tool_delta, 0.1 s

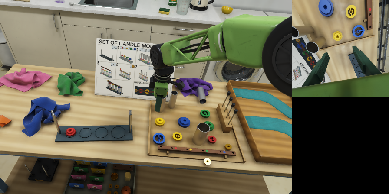R 97 610 617, 0 100 0, -6 0 -100, 70. Base. Camera 760, 5 68 73, 100 -8 0

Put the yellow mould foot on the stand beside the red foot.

R521495545500500499500 B500500500
